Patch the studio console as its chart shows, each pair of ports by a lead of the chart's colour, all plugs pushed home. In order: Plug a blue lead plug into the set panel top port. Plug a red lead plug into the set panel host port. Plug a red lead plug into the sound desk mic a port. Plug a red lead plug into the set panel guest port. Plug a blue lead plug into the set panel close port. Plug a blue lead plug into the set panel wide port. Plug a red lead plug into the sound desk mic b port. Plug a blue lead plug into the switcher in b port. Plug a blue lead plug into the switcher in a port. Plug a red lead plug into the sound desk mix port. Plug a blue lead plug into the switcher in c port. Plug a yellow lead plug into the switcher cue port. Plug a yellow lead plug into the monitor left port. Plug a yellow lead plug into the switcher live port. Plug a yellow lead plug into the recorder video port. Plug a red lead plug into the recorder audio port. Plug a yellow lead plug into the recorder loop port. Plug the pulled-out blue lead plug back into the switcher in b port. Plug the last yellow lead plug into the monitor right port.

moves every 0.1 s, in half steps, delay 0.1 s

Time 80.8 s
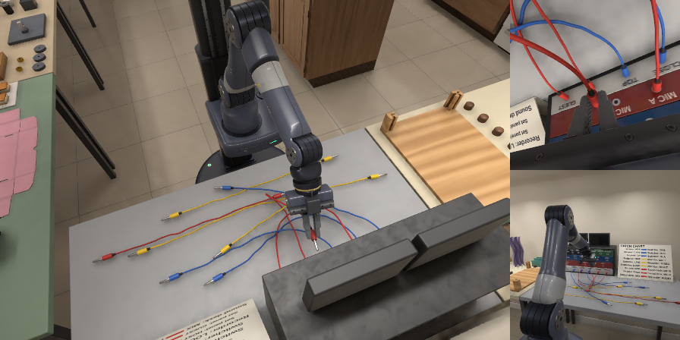C555 R524697335512582444598501522012e485606436

R533522490500480500500
R516516492499488498500
R503508496
hold
hold
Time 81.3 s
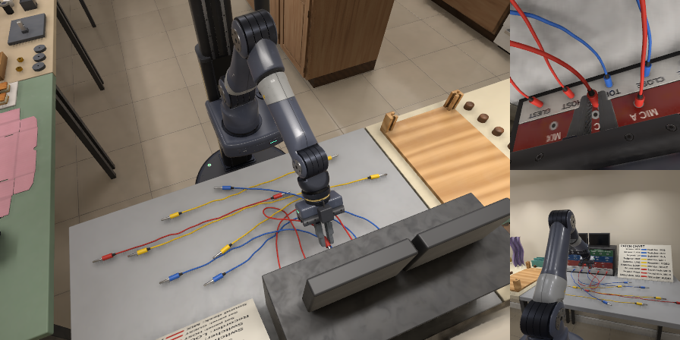C555 R531702333520582446594500534012e488610431

hold
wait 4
R494498492503500501500
R489498483505500502500
R488500481
R494500483
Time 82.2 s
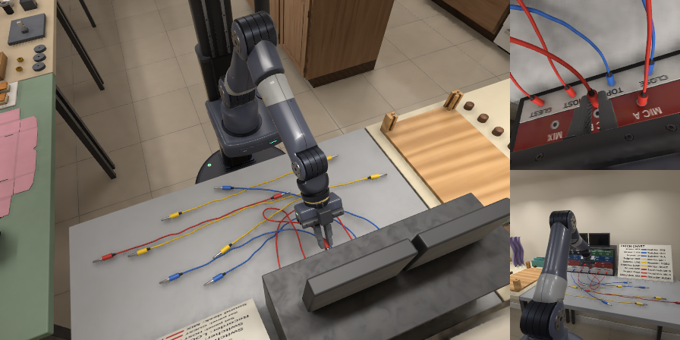C555 R530702331519583448594500534012e488611429

R499498485502500499500
R501498484
R504498482
R506498481498500501500
R507498479
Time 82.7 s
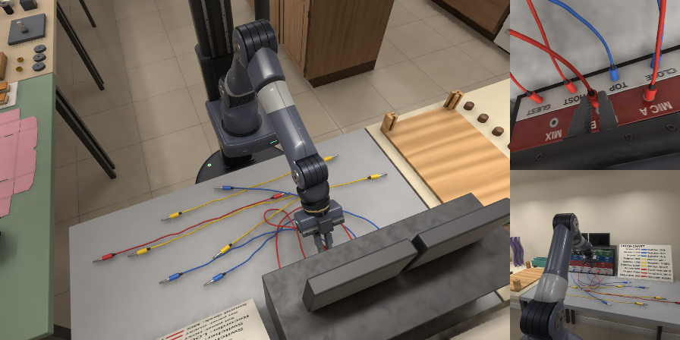C555 R530702326519584449594500534012e489614425

R507498479
R508498476
R508498476
R508498476
R506498481
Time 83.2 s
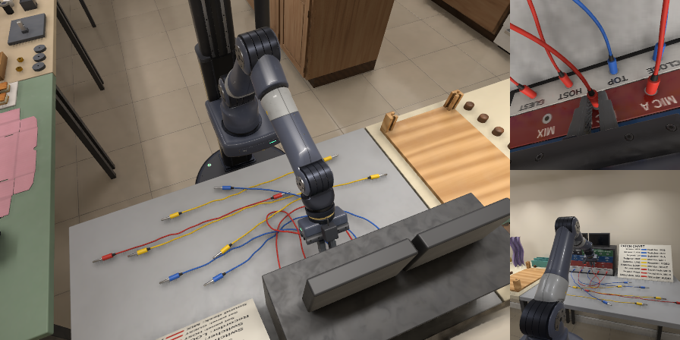C555 R532702321518584449594500535012e491617421

hold
hold
R502498495
R500498500497500499514
hold
hold
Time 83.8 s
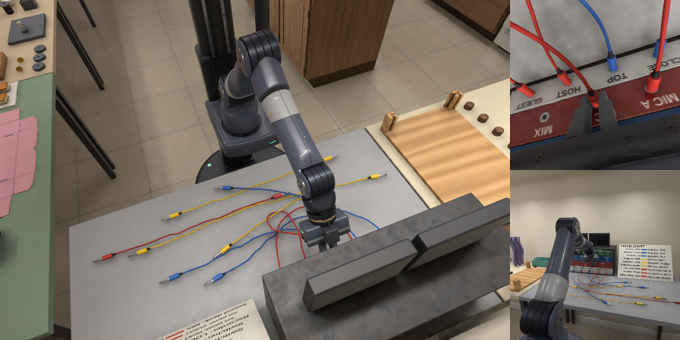C555 R532702320518584449594500535019e491617421

hold
R496496506499502498500
R486478521499508498500
R474458533500518500500
R464456545500528500500
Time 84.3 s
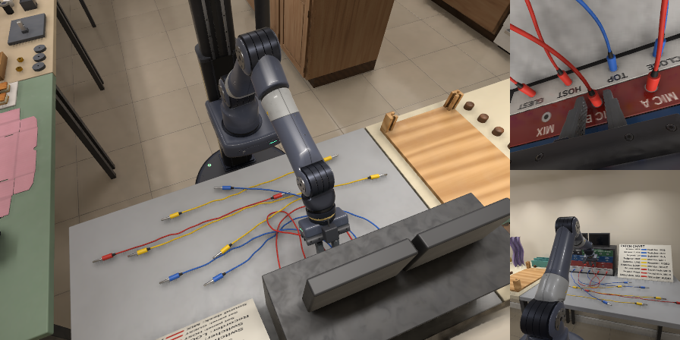C555 R530699323517583448595500530026e489613426

R457468548500534500500
R454478550500538500500
R452486551500538500500
R450492552500538500500
R449496550500538500500
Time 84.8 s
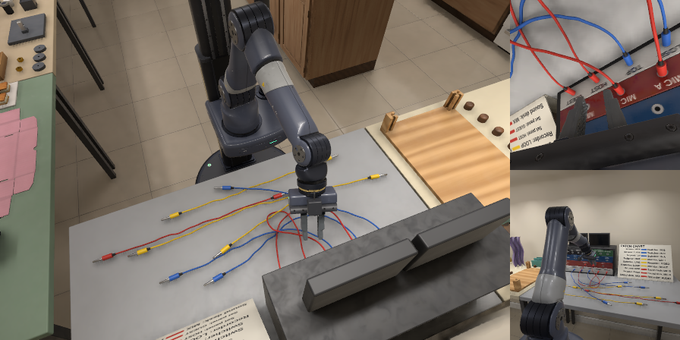C555 R518692336499583445600500498026e485605439

R449502550500538500500
R449504550500538500500
R447506551500538500500
R447508549500538500500
R448508549501538502500
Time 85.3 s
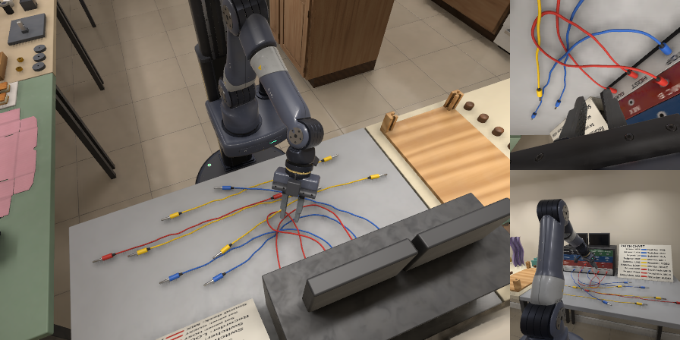C555 R504693349480583448593499463026e482602446

R448510549501538502500
R448512549500538500500
R448514549500538500500
R450514548500538500500
R451516549500538500500
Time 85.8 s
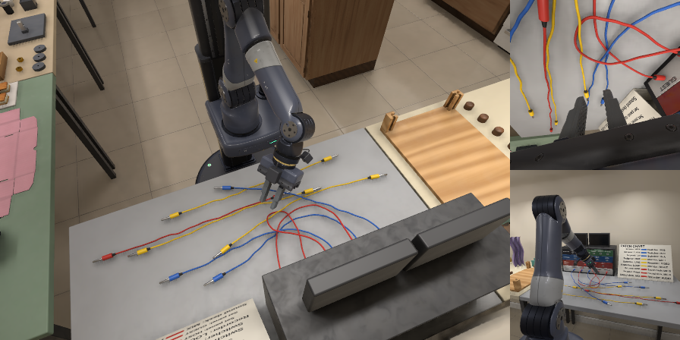C555 R490696362462583459574500432026e480600450

R449518550501538502500
R448518549501538502500
R450518548500538500500
R452520547500538500500
R452522547501536502500
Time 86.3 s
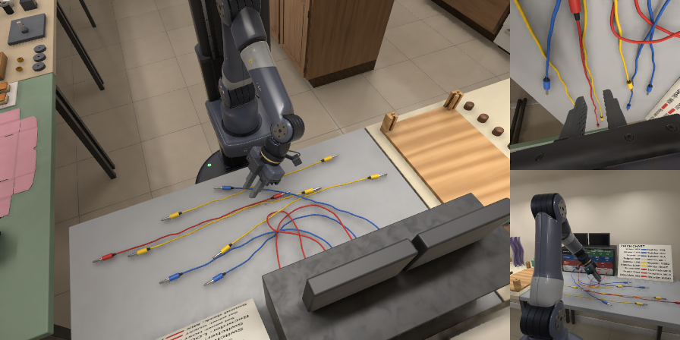C555 R476701376450583475545500410026e478600451

R452524547501538502500
R455524543500538500500
R458526541500538500500
R463526537500538500500
R471526531500536500500
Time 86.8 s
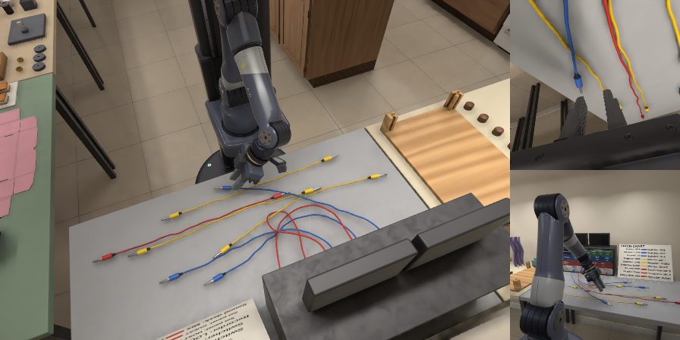C555 R464708387443582494510500401026e477600448

R480520519501526502500
R489514510501518502500
R496506504500510500500
hold
hold
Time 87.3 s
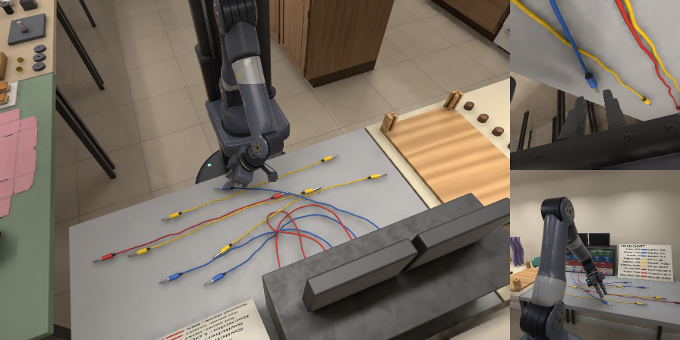C555 R460712391443582505491500400026e477602444

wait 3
R500500500
hold
hold
R495520503500494500500
R488540504500490500500
R487540505500492500500
R490532503
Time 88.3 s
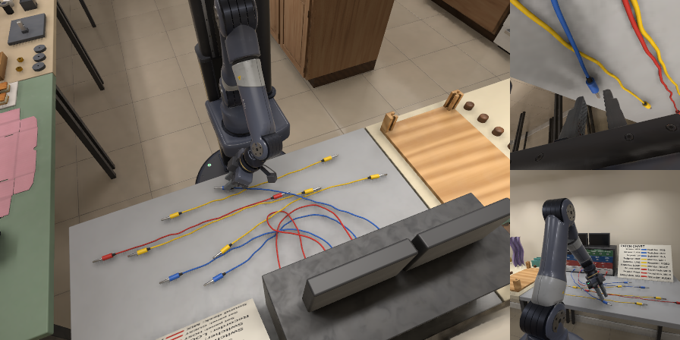C555 R459716391442582503495500400026e478603442

R494522501
R496514500
R498506501
R498502501
R498502501500500500474
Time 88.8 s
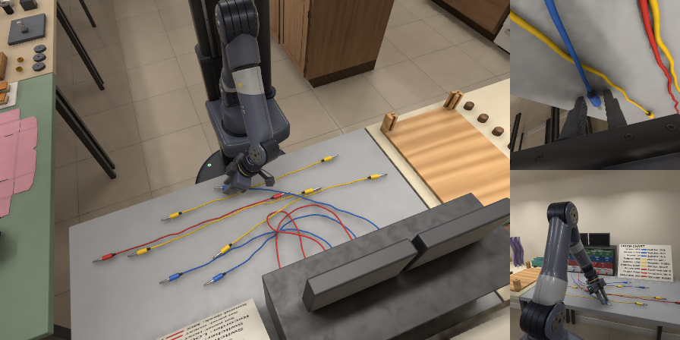C555 R458722391442582502497500400026e478604438

hold
hold
hold
hold
hold
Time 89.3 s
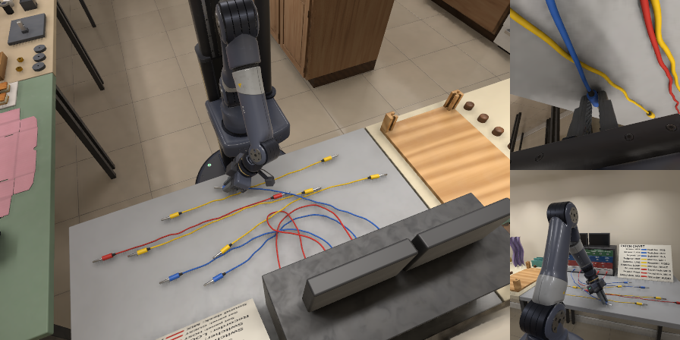C555 R458722392442582502497500400012e478604438

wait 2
R509482495500488500500
R521464489500478500500
R535454485500470500500
R547456478500466500500
R556460474500464500500
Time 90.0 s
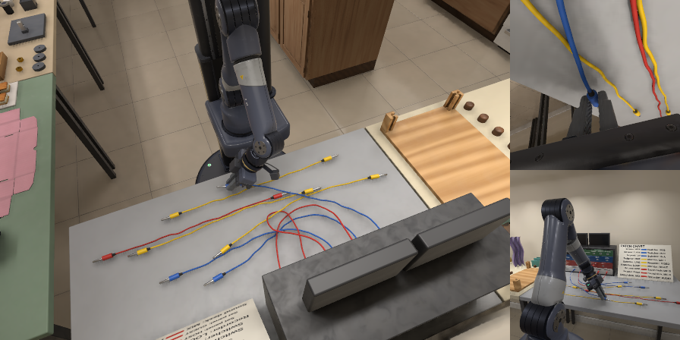C555 R464714389443582492515500401012e479601446

R562462471500464500500
R565466469499464498500
R568468470499462498500
R570470469500464500500
R567474468500464500500
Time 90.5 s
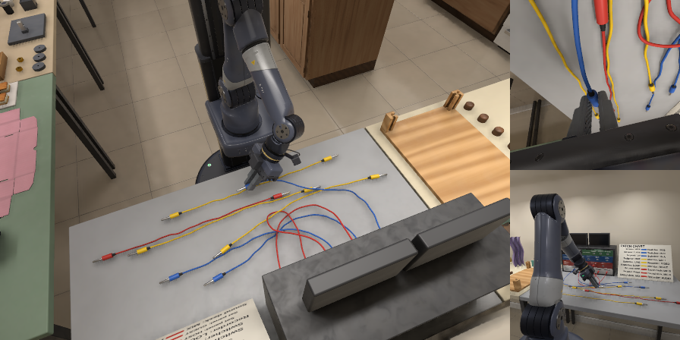C555 R482705381449582472548500412012e481600452

R569476468500462500500
R569476468499464498500
R571476467500464500500
R571476467500464500500
R571478467499464498500
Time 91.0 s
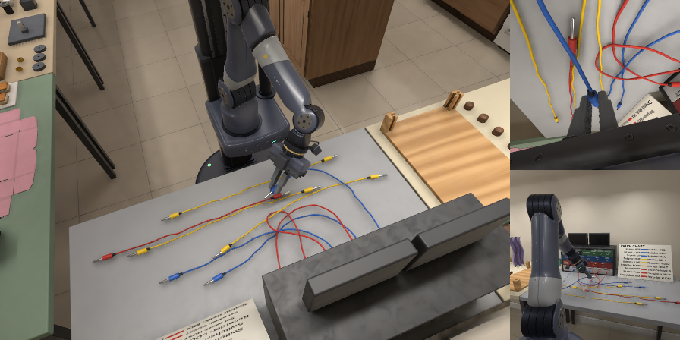C555 R501698372461582457575501434012e484600453

R571480467499462498500
R571482467500462500500
R571480467500464500500
R571480464499462498500
R571482464499462498500
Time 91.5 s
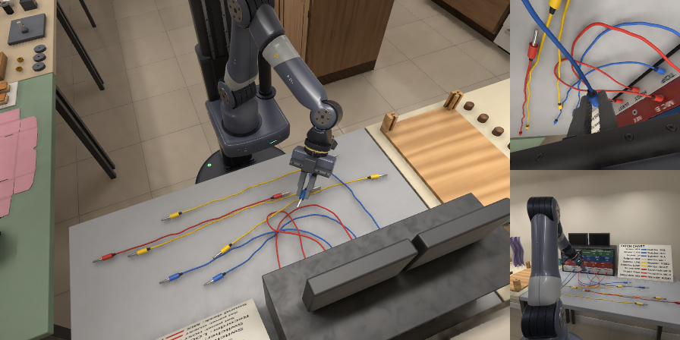C555 R520693364477582447592501460012e487601451

R570484465500464500500
R570484465500464500500
R569486463500464500500
R567486464499462498500
R563488466499462498500
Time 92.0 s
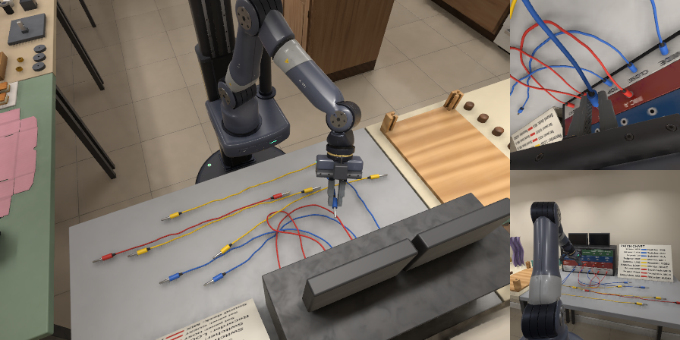C555 R542689353498582443600501498012e493605445

R557490467499464498500
R548494467500464500500
R537498470500466500500
R525498478499476498500
R515498486499486498500
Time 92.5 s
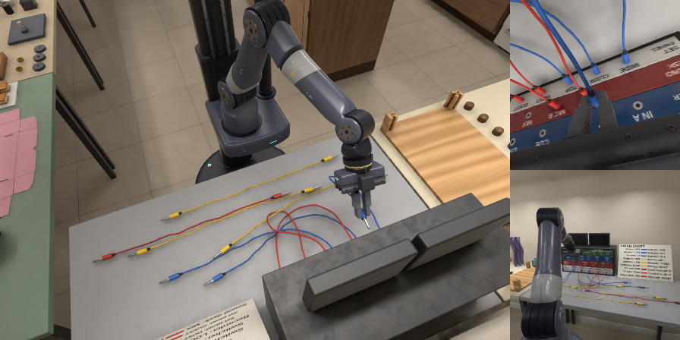C555 R555688344517582446595500530012e496608438

R505500493
R499500498500498500500
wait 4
R496498502
hold
hold
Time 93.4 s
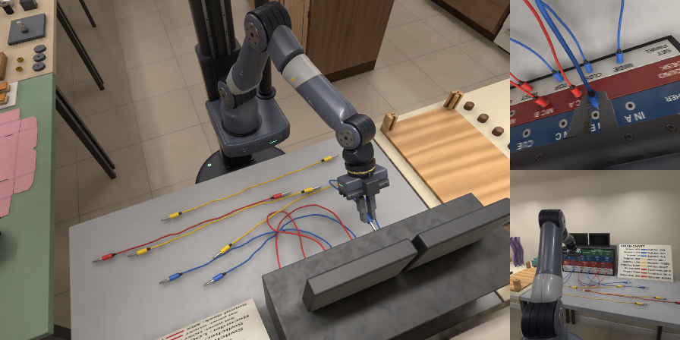C555 R557688343520582446594500534012e497609437

hold
R494498492
R489498483
R490498480
R494498483
R496498484
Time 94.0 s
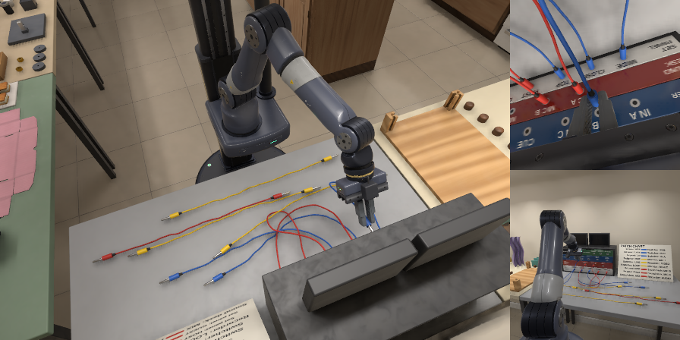C555 R555688339520582446594500534012e497610435

R501498484
R504498482
R506498481
R507498479
R507496479
